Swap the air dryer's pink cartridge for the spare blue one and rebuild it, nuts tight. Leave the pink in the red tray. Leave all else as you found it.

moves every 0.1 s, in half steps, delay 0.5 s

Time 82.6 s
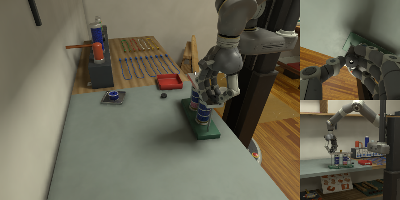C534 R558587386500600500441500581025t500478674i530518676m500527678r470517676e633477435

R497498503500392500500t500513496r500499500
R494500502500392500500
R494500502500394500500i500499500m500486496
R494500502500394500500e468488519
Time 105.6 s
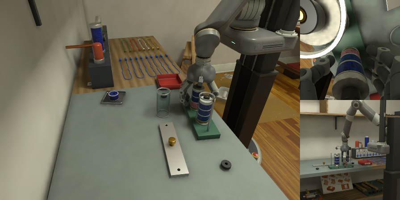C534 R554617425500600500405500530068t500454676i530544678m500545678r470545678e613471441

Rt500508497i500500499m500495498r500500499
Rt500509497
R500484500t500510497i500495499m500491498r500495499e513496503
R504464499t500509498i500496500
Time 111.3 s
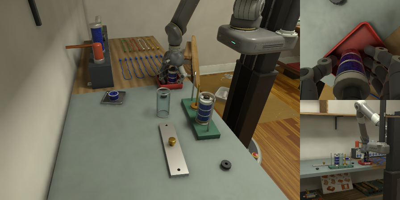C534 R533626488500600500421500562060t500458676i530540678m500541678r470540678e574471461

R500418500e566458505
R498420499
R491428496499498498500
R463448487501494498500
R433468474502490499500
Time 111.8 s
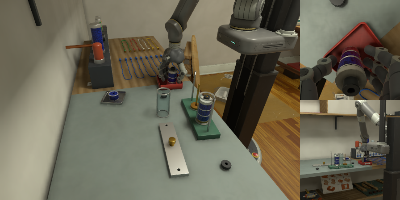C534 R533620488499600500421500562060t500458676i530540678m500541678r470540678e578467461

R405490461502486499500
R386504454500484500500e440554469
R379512450500484500500e430564469
R377518450500484500500e426568478
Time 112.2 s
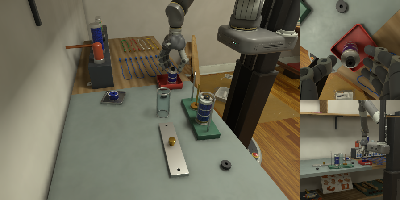C534 R532603487499600499421500561060t500458676i530540678m500541678r470540678e591458464

R377522450498482501500e424572487
R379524452499482502500e426576493
R379526452499484502500e425580499
R381528451497484503500e425586508
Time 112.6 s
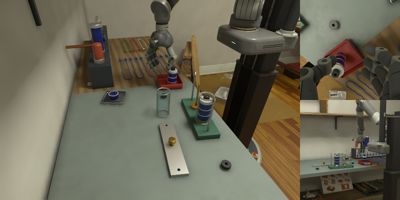C534 R513599480500600500415500553060t500458676i530540678m500541678r470540678e584465459

R389528455497484503500
R400524459499486502500
R421518467499488502500
R444514476497492503500
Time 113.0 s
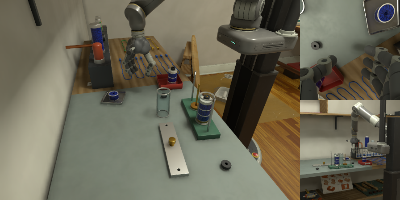C534 R486604469501600501409500542060t500458676i530540678m500541678r470540678e568482456

R470506487
hold
hold
hold
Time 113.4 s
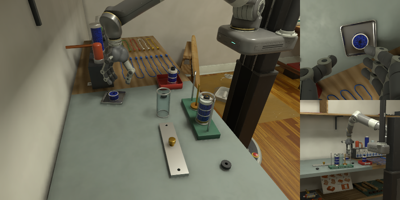C534 R461610460501600501405501531060t500458676i530540678m500541678r470540678e552502459

R503522497t500499500i500502500m500501500r500501500
R505544495
R507554494i500501500
R503548497t500499500r500501500
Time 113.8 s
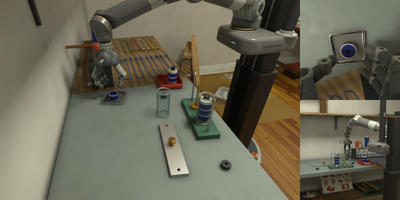C534 R454612457501600500404501528060t500458676i530540678m500541678r470540678e546509462

R504538501
R500526500501498502500
R500514500
R500504500500500500500
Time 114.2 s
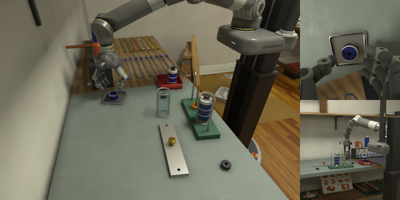C534 R455616456500600500404500528060t500457676i530541678m500541678r470541678e546511461

hold
hold
Rt500504500i500496500m500496500r500496500
Rt500512500i500488500m500488500r500488500
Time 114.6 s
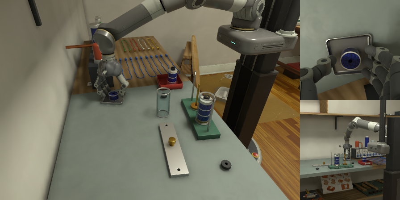C534 R455625455500600500404500527061t500457676i530541678m500542678r470541678e545515461

Rt500512500i500488500m500488500r500488500
Rt500502500i500499500m500499500r500499500
Rt500504499i500499500m500498499r500499500
Rt500507497i500498499m500496498r500498499
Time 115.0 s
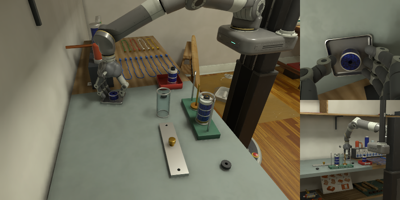C534 R455625455500600500404500527061t500457676i530541678m500541678r470541678e545516461

R500496500t500511497i500495499m500493499r500494499
R502478499t500509498
R506458498i500497500m500492499
R527444493i500497500m500489498r500498500e530450480
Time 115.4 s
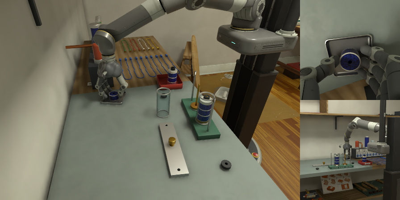C534 R455625455500600500404500527046t500465676i530533678m500534679r470532678e545516461

R554440484500498500500e549432466
R583442476500496500500t500507499m500488498r500498500
R604446470i500499500
R613448467502496499500
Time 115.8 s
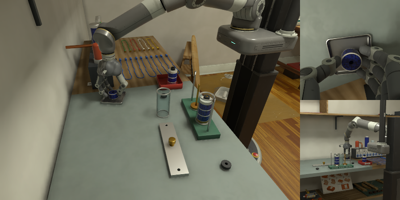C534 R455622455500600500404500527042t500469675i530529677m500535679r470528677e546514461

R617454466
R617458466501496498500
R617460466501496498500t500508498i500499500m500487497r500499500e593436485
R617462466501496498500
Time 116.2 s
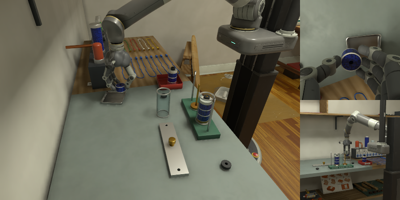C534 R469610451499600499403499525042t500469675i530526677m500535679r470526677e556499455

R621466463501496498500
R619466466501496498500
R619466466501496498500
R621468465
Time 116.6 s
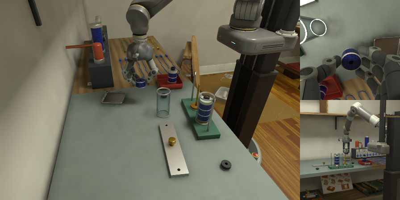C534 R494600443499600499403499523042t500469675i530526677m500535679r470525677e576480450

R619470464501496498500e589462524
R611476466501496498500
R598484472
R571496481501498498500
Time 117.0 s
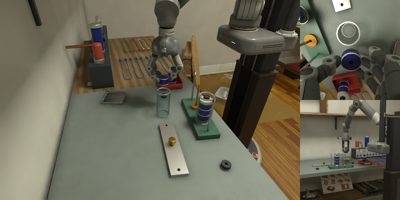C534 R521592436499600499402499520042t500469675i530525677m500535679r470524677e597466450

R546508488
R521508492
hold
hold
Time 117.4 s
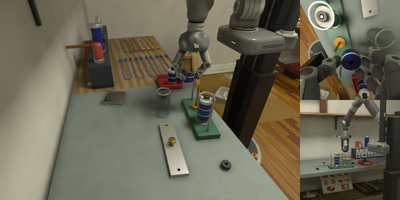C534 R546586428499600500402499517042t500469675i530525677m500535679r470524677e617457456

hold
R498508501
R498516501
R498520501
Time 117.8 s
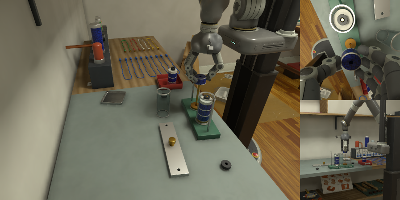C534 R554587425500600500401500517042t500469675i530525677m500535679r470524677e623455458

R498524501
R500540500
R500556500
R500564500
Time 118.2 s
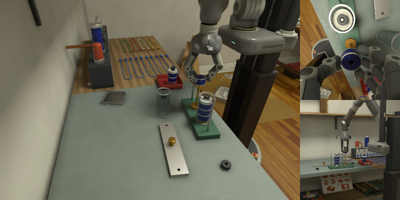C534 R554588425500600500401500517042t500469675i530525677m500535679r470524677e623455458

R499568502
R501566502e479534462
R500560500
R500546500
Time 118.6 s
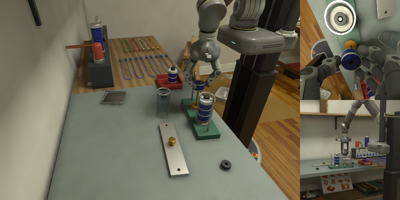C534 R554596425500600500401500517042t500469675i530525677m500535679r470524677e621458454

R499530502
R501514502
hold
R500502500
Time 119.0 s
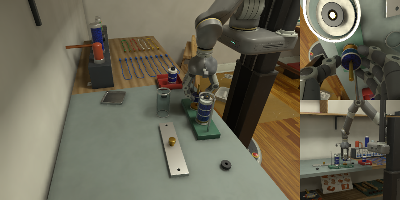C534 R554611425500600501401500517042t500469676i530525677m500534679r470524677e616465446

hold
R500500500
hold
hold
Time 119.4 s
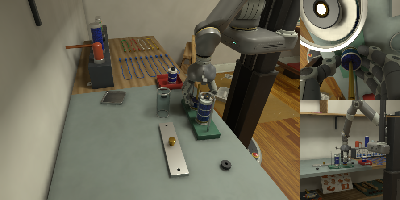C534 R554616425500600500401500517042t500469676i530525677m500534679r470524677e612469442

hold
Rt500507499m500489498
Rt500503499m500495499
Rt500499500m500501500
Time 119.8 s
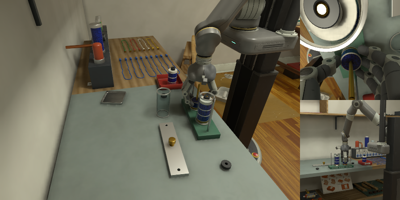C534 R554616425500600500401500517042t500469676i530525677m500534679r470524677e613469442

Rt500498500i500502500m500502500r500502500
Rt500497500i500504500m500503500r500504500
Rt500496500i500505500m500504500r500505500
Rt500490500i500513501m500509500r500514501
Ri500513501m500506500r500513501
Rm500502500
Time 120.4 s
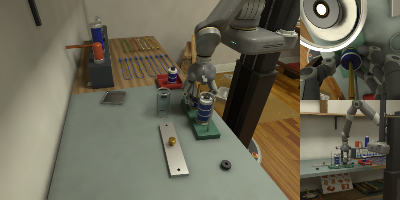C534 R554616425500600500401500517044t500467676i530525677m500535679r470524677e613469442

Rr500505500
hold
Ri500501500m500499499
R500496500
